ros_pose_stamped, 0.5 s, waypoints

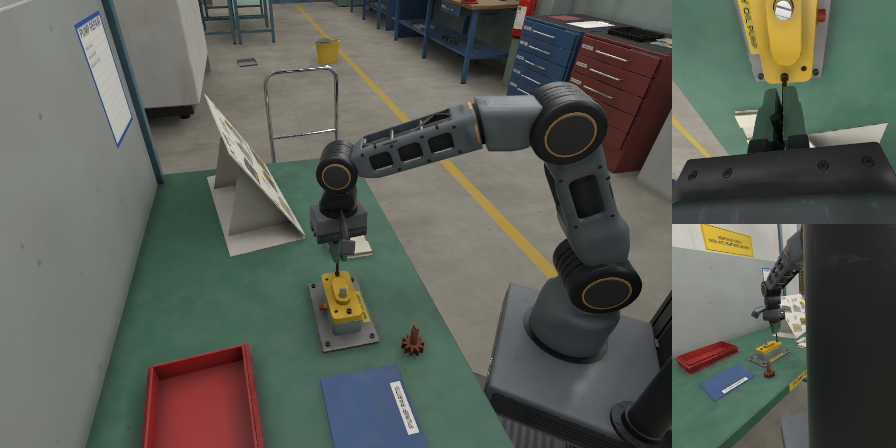R 508 152 124, 1 0 -100, 71 70 1, 4. Base. Camera 241 696 633, 36 -72 -59, -90 -44 -1
pose: {position: {x: 0.5079, y: 0.1518, z: 0.1242}, orientation: {x: 0.386, y: 0.923, z: 0.001, w: 0.006}}
gripper: {position: 0.0044}
base: {forward: 0.0000, left: 0.0000, turn_left: 0.000}

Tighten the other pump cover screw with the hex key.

pose: {position: {x: 0.5119, y: 0.1525, z: 0.1220}, orientation: {x: 0.837, y: 0.548, z: 0.006, w: 0.003}}
gripper: {position: 0.0000}
